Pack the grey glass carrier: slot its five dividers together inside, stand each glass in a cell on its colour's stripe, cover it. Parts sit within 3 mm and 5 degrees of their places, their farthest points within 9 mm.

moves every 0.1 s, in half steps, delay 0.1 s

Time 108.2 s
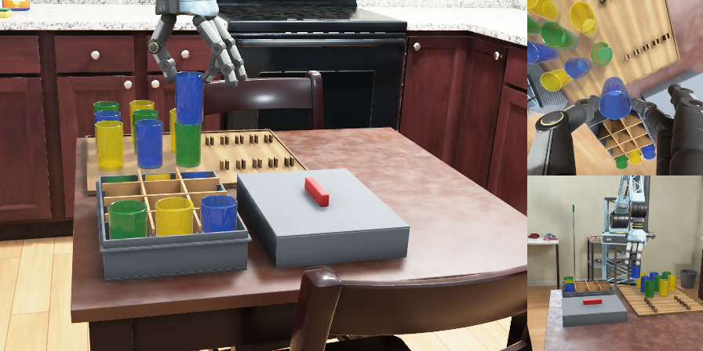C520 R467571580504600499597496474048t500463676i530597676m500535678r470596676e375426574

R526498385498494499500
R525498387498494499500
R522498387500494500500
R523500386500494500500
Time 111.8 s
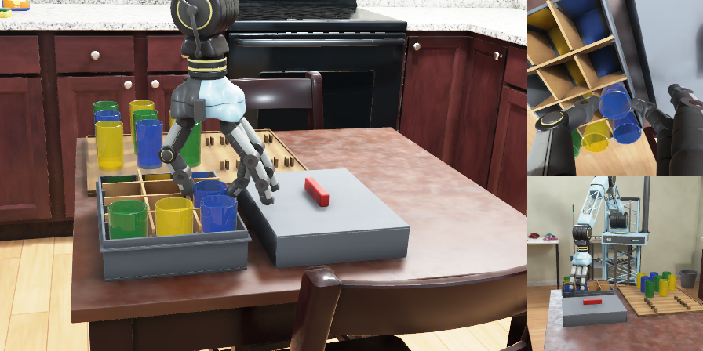C520 R483602509503600500599497486051t500462676i530597676m500536678r470596676e399452533

Rt500499500
R500498500m500501500
R500482500t500495500i500502499m500505500r500502499
R500464500t500490500i500514492m500509500r500515492
R497444508t500492500i500520487m500507500r500517490
R496440521500496500500t500496500i500520486r500516490
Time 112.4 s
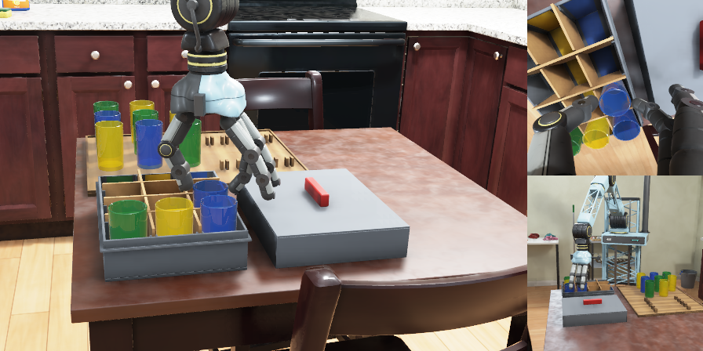C520 R483599509503600500599497486061t500457676i530601674m500541678r470600674e398450533

R489450553500486500500i500514489m500501500r500515489
R484466583500476500500i500509493r500512491
R481484605500468500500i500505496
R477494614501464503500i500503498r500504497
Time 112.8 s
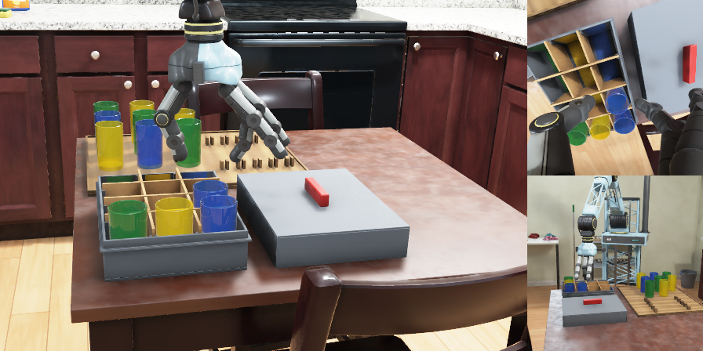C520 R481589518504600500600496495068t500453676i530621659m500545678r470621660e393442538

R476500616501460503500e488480547
R478500617500460500500
R478498617500460500500
R476500616500460500500r500501499
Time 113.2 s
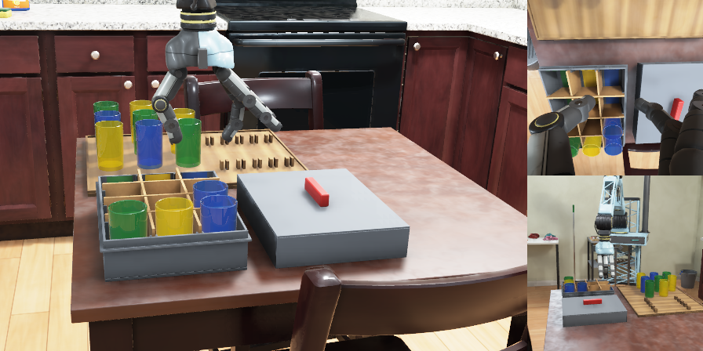C520 R476588542503600501598497522068t500453676i530625657m500545678r470624658e390438547

R478500617500460500500
R478500617500460500500
R476498616502460501500r500502498
R477500614502460501500
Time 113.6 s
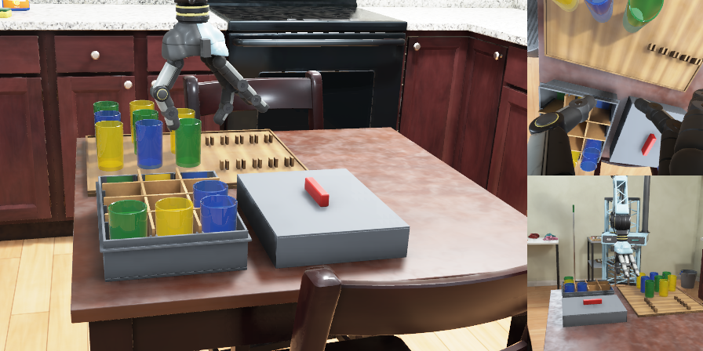C520 R471588566503600501587497549068t500453676i530625657m500545678r470623658e388435556

R477500614502460501500
R478502617500462500500
R478510610500468500500
R479520597501476498500
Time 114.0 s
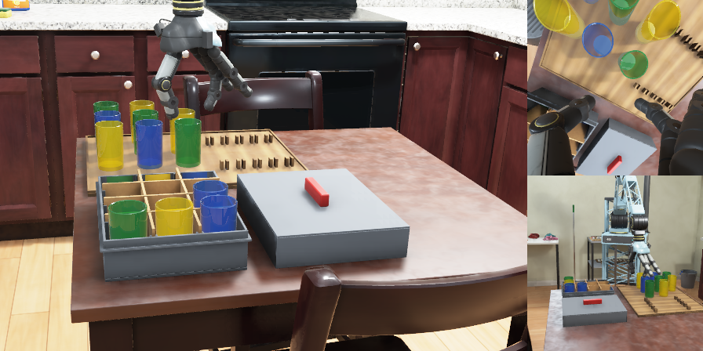C520 R466588589502600502570497571068t500453676i530624657m500545678r470623659e387435564

R487530563503486499500
R494532534
R499522512
R499510504500500500500
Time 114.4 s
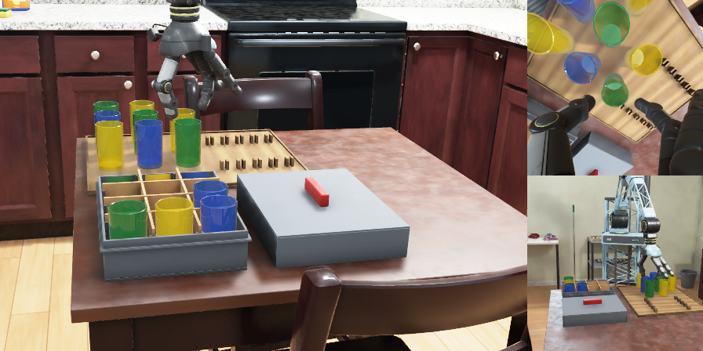C520 R463593603502600503561496579068t500453676i530625657m500545678r470623659e389438570

hold
hold
hold
hold
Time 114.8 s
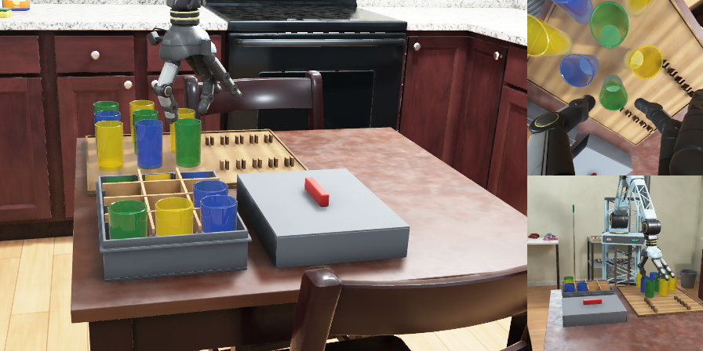C520 R463594604502600503561496579068t500453676i530624657m500545678r470623659e390439571

R499514497t500502500m500498500r500502498
R499530494t500505500m500495500
R499536494m500495500
R498528499t500505500m500495500
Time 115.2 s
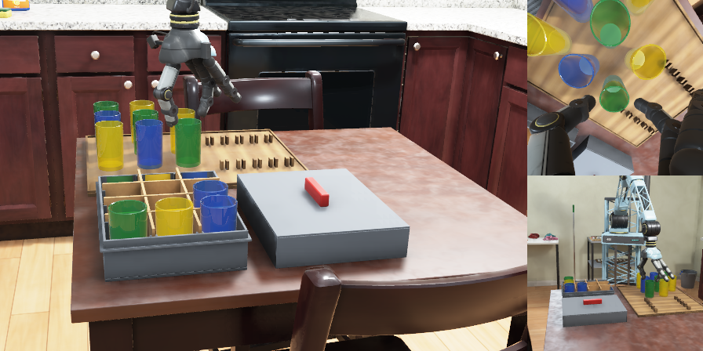C520 R463597604502600503561496579065t500455676i530624657m500543678r470622659e391441571

R499514502t500505500m500495500
R500506500t500505500m500495500
Rt500505500m500494500
Rt500505500m500494500
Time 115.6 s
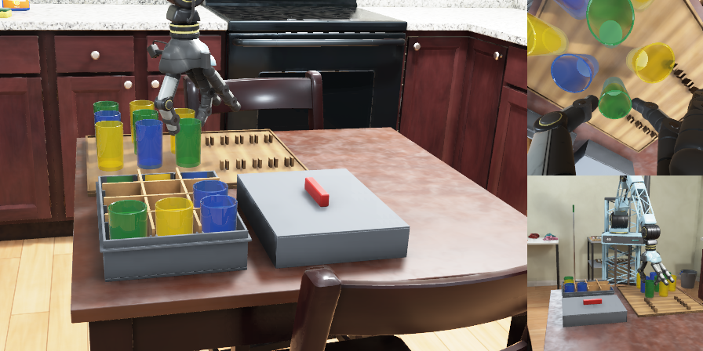C520 R463601604502600503561496579053t500460676i530624657m500537678r470622660e393443571

Rt500502500m500496499
R500496500t500507498i500498502m500488497r500500499
R500482500t500512497i500494505m500481495r500496503
R500462500t500514496i500491508m500479494r500493506
R500432500t500515496i500492507m500478493r500494505
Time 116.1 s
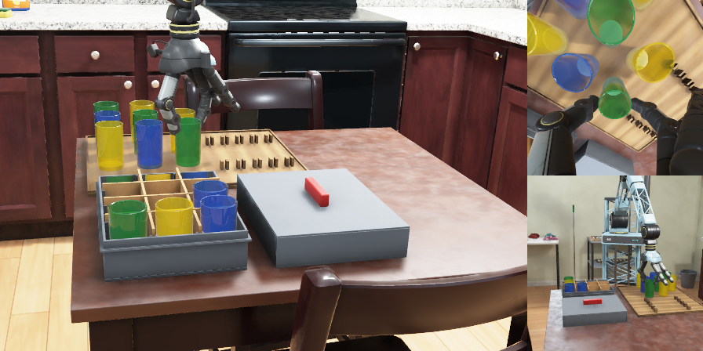C520 R463600603502600503561496579049t500462676i530622659m500535678r470618663e392442571

R498410499i500492506r500495503
R499402494i500492505m500478494r500496503
R497408486r500498501
R495426461
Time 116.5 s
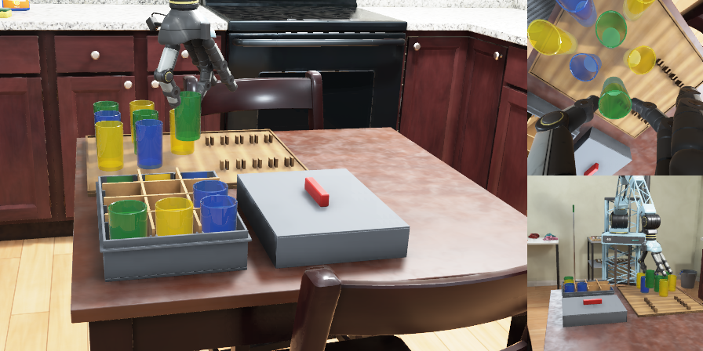C520 R463584603503600503561496579048t500463676i530609670m500534678r470608671e384433569

R490444431
R485466406i500504497r500496502
R485482392r500494503
R484494386r500494503
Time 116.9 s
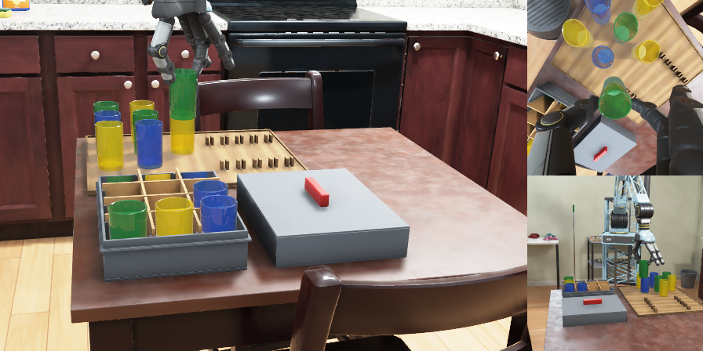C520 R461572591503600503561496579048t500463676i530603674m500534678r470607670e377426561

R484498386r500494503
R482500385r500494503
R484500386
R485500385r500495502
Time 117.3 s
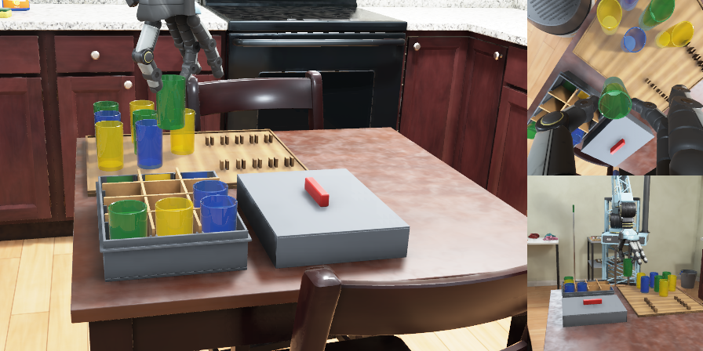C520 R458571568502600504561496579048t500463676i530602674m500534678r470600674e373423549

R484500386
R484500386
R482500385
R484500384497500501500
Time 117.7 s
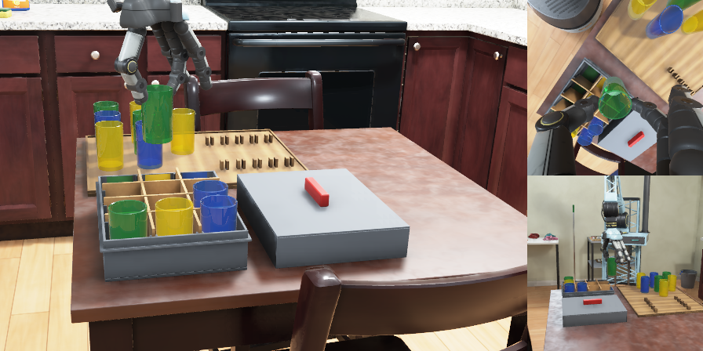C520 R455571545502600504561496579048t500463676i530602674m500534678r470595676e370421539

R484500386
R484498386
R484500386
R484506391
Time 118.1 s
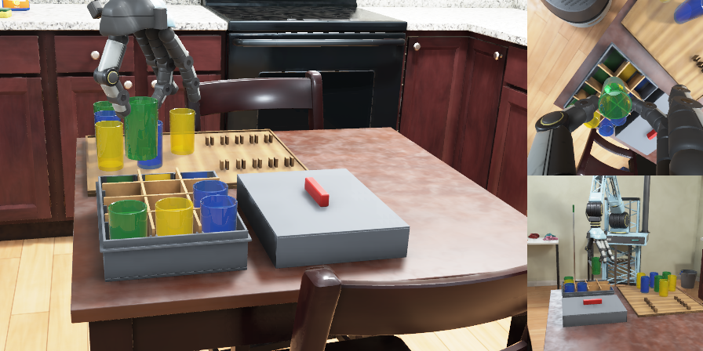C520 R452572522502600503561496579048t500463676i530602674m500534678r470595676e367421528

R488512403
R491518430
R495520456
R495514482
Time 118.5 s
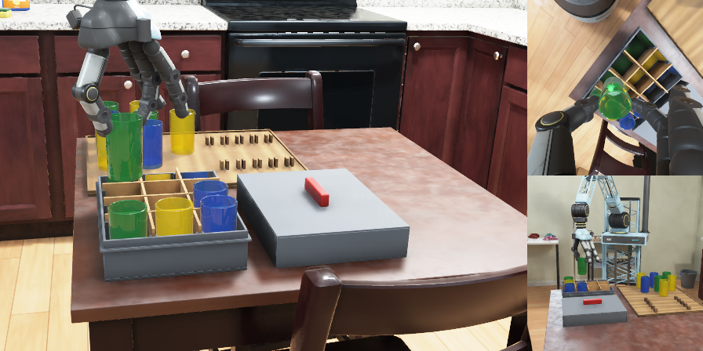C520 R450574502502600503561496579048t500463676i530602674m500534678r470595676e366424519

hold
hold
R500498500
hold
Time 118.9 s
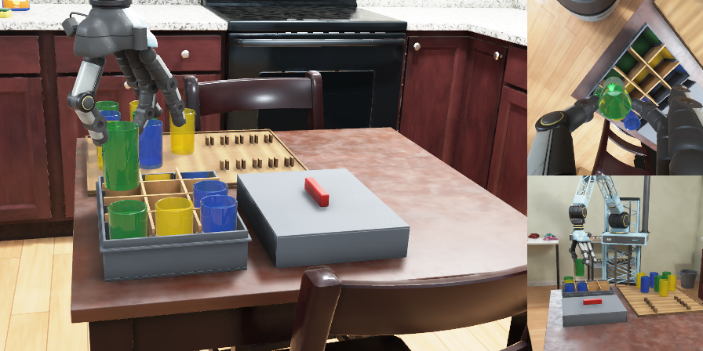C520 R449576500502600503561496579048t500463676i530602674m500534678r470595676e367425518

R503506499e507504504
R504520501e514512500
R504542501502500501500e524522492
R503562499
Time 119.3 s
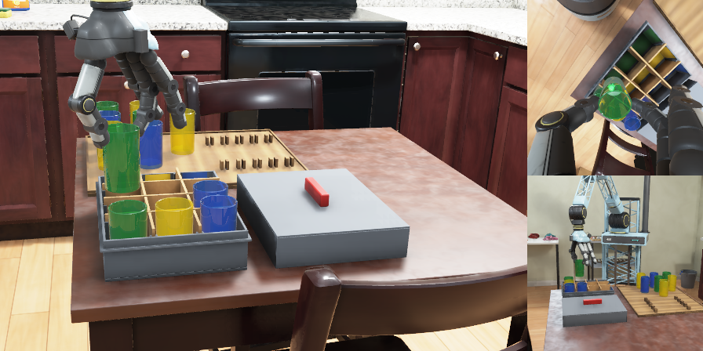C520 R449577500502600503561496579048t500463676i530602674m500534678r470595676e368426518

R500574500
R501578503501500498500
R500572500
R498560499
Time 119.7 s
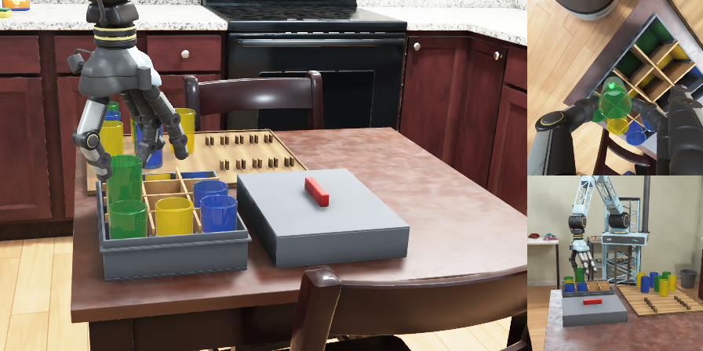C520 R450591500502600504561496579048t500463676i530602674m500534678r470595676e376433514

R500542500
R499528502
R500516500
hold
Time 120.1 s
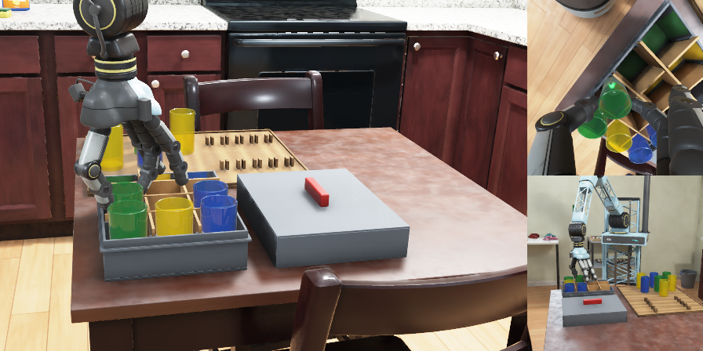C520 R450601500502600504561496579048t500463676i530602674m500534678r470595676e381439512

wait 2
Rt500507499i500503498m500489498
Rt500499500i500501500m500499500
Rm500501500
hold
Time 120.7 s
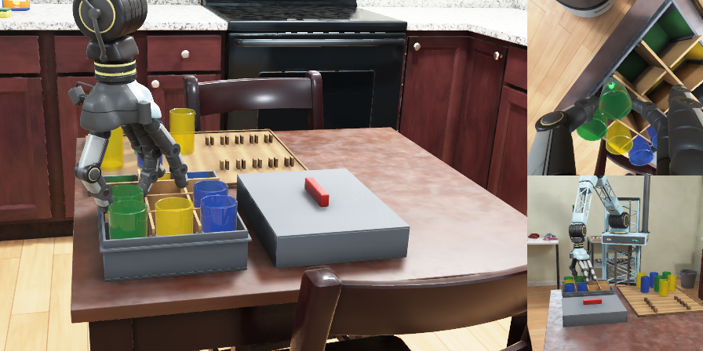C520 R450602500502600504561496579050t500463676i530601675m500535678r470595676e381439512

Rt500499500
R500498500m500501500r500502499
R500484500t500495500i500505497m500505500r500507497
R499464502t500490500i500513491m500509500r500518490
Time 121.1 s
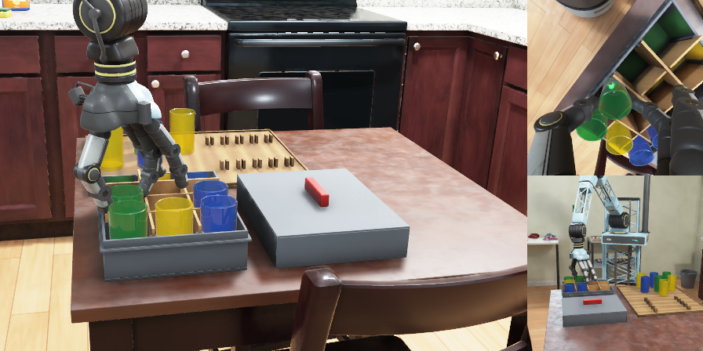C520 R450602500502600504561496579053t500461676i530602674m500537678r470596676e381439512

R497446508i500515489m500507500r500520488
R497440519t500495500i500510493r500517488
R496450550t500499500i500511491m500501500r500513490
R493464579i500508493
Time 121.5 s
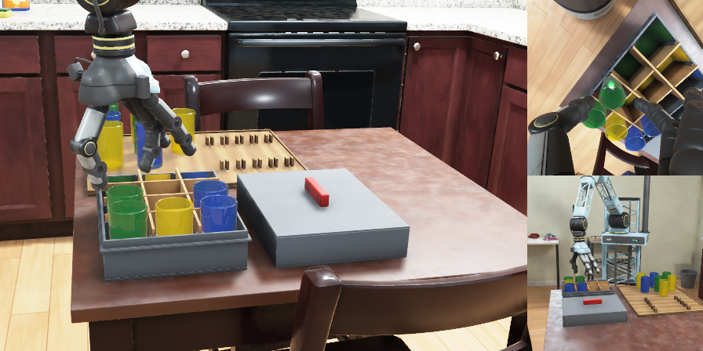C520 R449592502503600504561495579069t500453676i530617663m500545678r470617663e376433515

R488482605r500505496
R486494611i500503497r500503498
R486500615
R486500615
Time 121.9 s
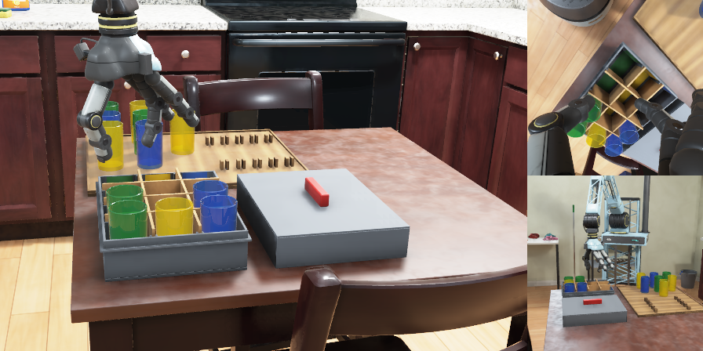C520 R447588523502600504562496579068t500453676i530624657m500545678r470625657e374427526

R486500618
R485500617
R488500617
R488500617
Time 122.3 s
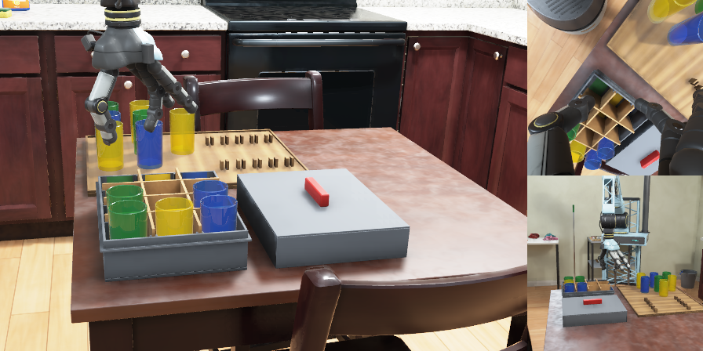C520 R444588547502600503562496579068t500453676i530624657m500545678r470625657e374425538

R486500615
R485500617
R486498615e497498573
R488498617e497498573
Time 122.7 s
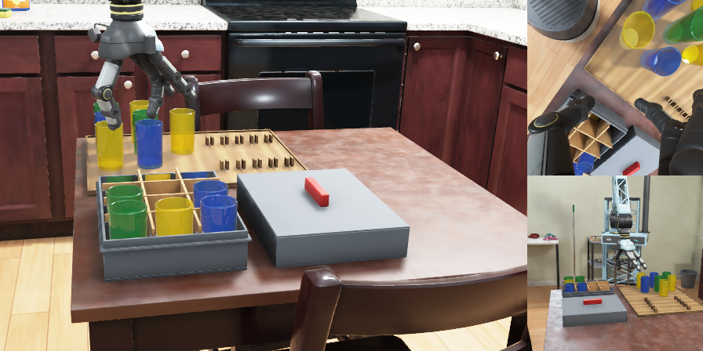C520 R441588570502600503562496579068t500453676i530624657m500545678r470625657e374424552

R488498617e498500568
R486500615500500500500e499504564
R486500615
R486500615
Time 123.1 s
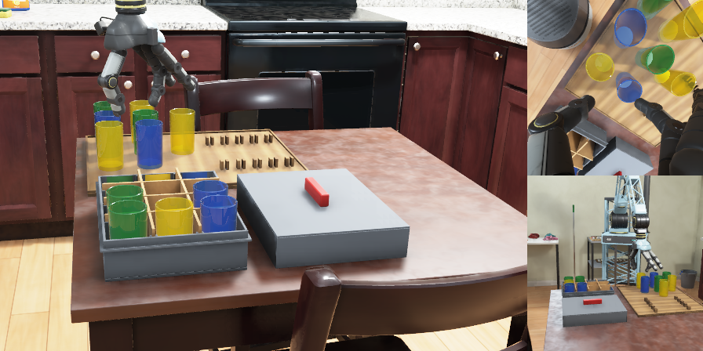C520 R438588594502600503562496579068t500453676i530624657m500545678r470625657e374424566

R486500615
R486500615
R486500615
R487500614
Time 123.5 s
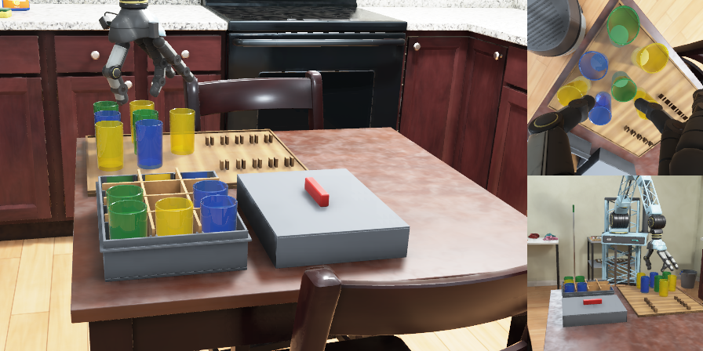C520 R435588618502600503562497579068t500453676i530624657m500545678r470625657e373426580

R487508607
R489520596
R492528567
R494532534
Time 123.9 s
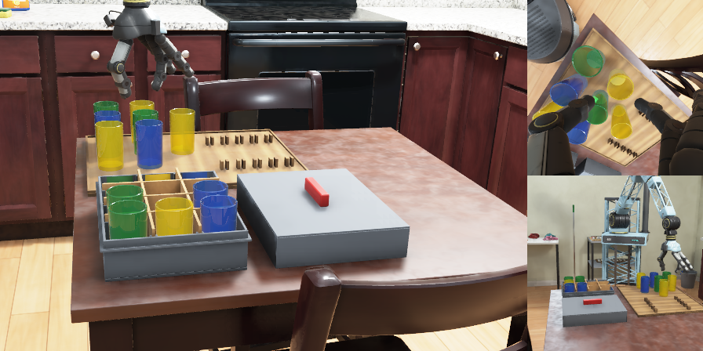C520 R433591638502600503562497579068t500453676i530624657m500545678r470625657e372430592

R499520512
hold
hold
hold
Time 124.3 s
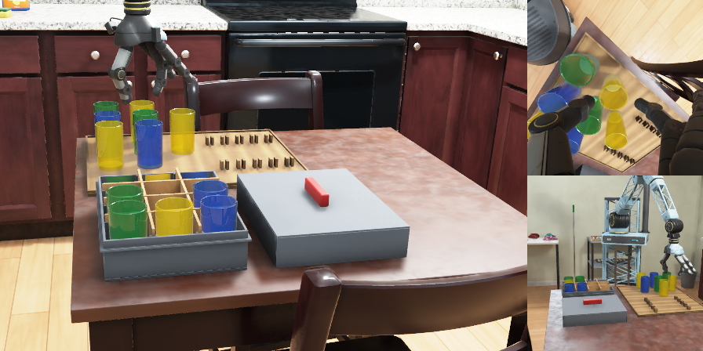C520 R432594641502600503562496579068t500453676i530624657m500545678r470625657e374433596

hold
R499516497t500502500m500498500
R498530496t500505500m500495500
R499536497m500495500
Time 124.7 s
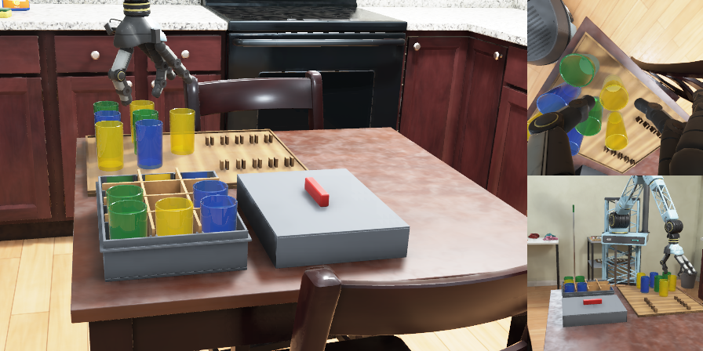C520 R432596641502600503561496579067t500454676i530624657m500544678r470625657e375433596

R500528500t500505500m500495500
R498516499t500505500m500495500
Rt500505500m500495500
Rt500505500m500494500
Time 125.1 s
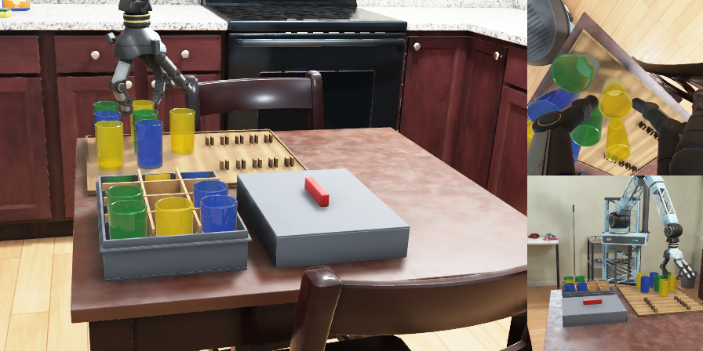C520 R432601641502600503562496579055t500459676i530624657m500538678r470625657e377437598

Rt500505500m500499500
Rt500502500m500496499
R500496500t500506499i500496504m500488497r500497502
R500482500t500511497i500493506m500479494r500493506
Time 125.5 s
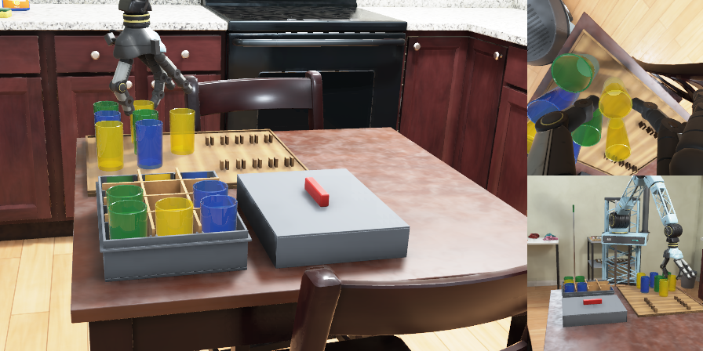C520 R432601641502600503562496579051t500462676i530624657m500536678r470624657e377436598

R500462500t500513497i500493506m500478494r500493506
R500432500t500515496i500492506m500478494r500492506
R499410497i500492506r500492506
R502400494i500492506r500492506
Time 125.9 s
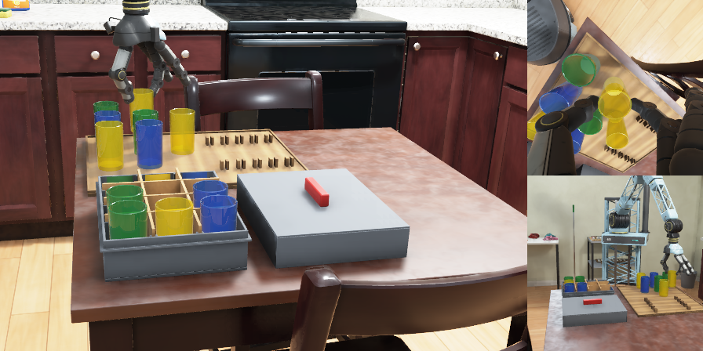C520 R432592641503600503561496579048t500463676i530615665m500534678r470615665e374432595

R503408485i500492505r500492505
R509426461i500492505r500492505
R517446434499498502500i500492505
R523466407499496502500i500492504r500494503
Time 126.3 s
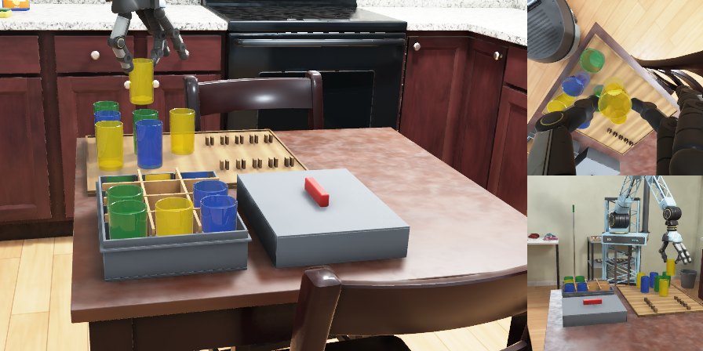C520 R433575635503600503561496579048t500463676i530606671m500534678r470606671e365423588

R525482394e495484449
R525494387500496500500r500495502
R527498386i500496502r500495502
R527500386500498500500i500496502r500495502
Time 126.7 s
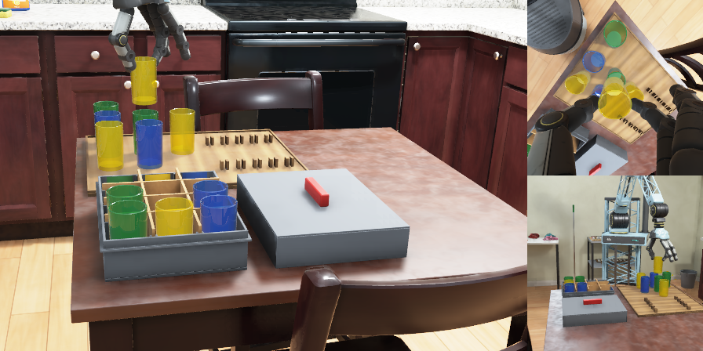C520 R438571614502600504559496581048t500463676i530598675m500534678r470599674e364419577

R527500386499498502500
R526498388497496501500
R527498386498496499500
R526498388
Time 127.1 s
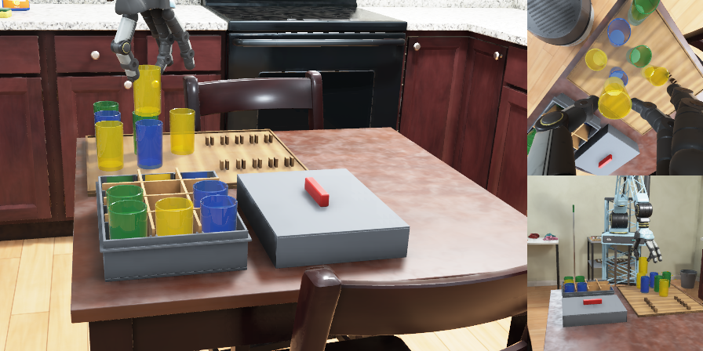C520 R444571591502600503557496582048t500463676i530595676m500534678r470595676e366418566

R526500388500498500500
R526500388
R526500388498496499500
R525498387498496499500
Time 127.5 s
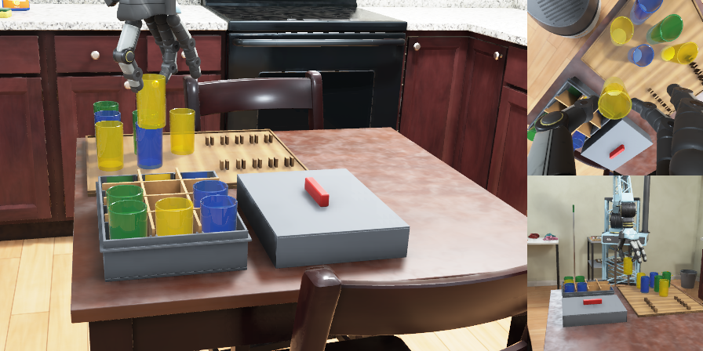C520 R450571569502600504556496583048t500463676i530595676m500534678r470595676e368419554

R526500388
R527500386500498500500
R527500386500496500500
R526498385
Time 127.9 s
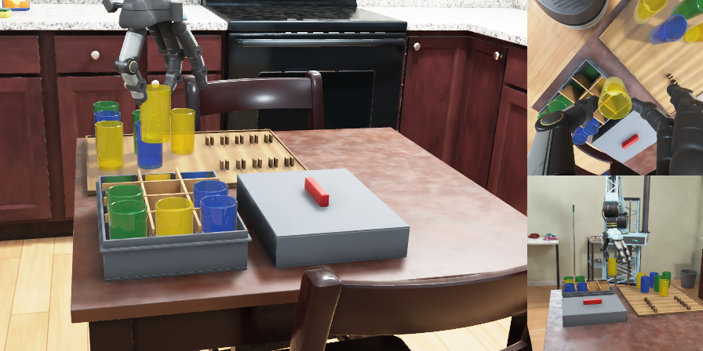C520 R455572546502600504554496584048t500463676i530595676m500534678r470595676e370421543

R526500388497498501500
R526500388497498501500
R526500388498496499500e515522452
R524506391e517524453
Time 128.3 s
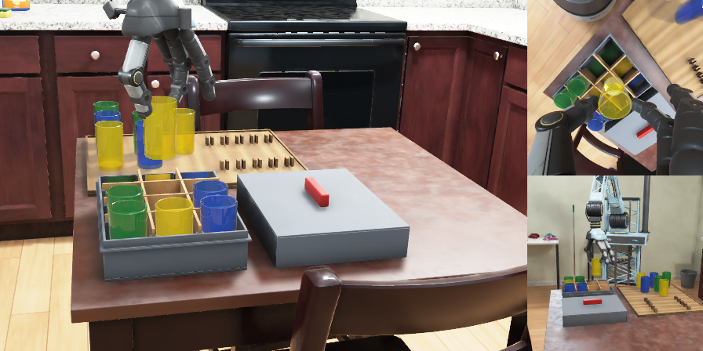C520 R461572523501600503552497585048t500463676i530595676m500534678r470595676e373425533

R524510403e518528454
R516518432e519526464
R510520456e515520477
R504516483e511512491
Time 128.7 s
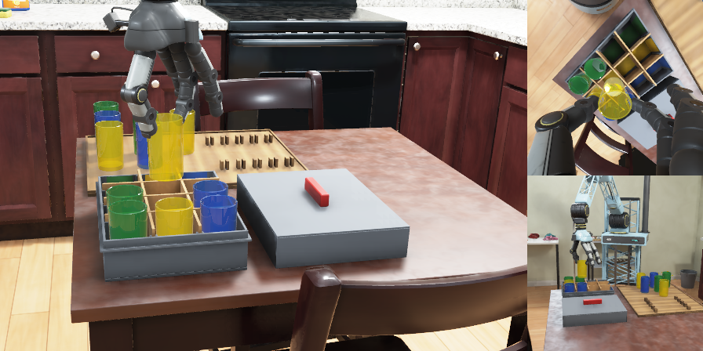C520 R465574505502600504551496586048t500463676i530595676m500534678r470595676e376430523

Re504504498
hold
hold
R498498499
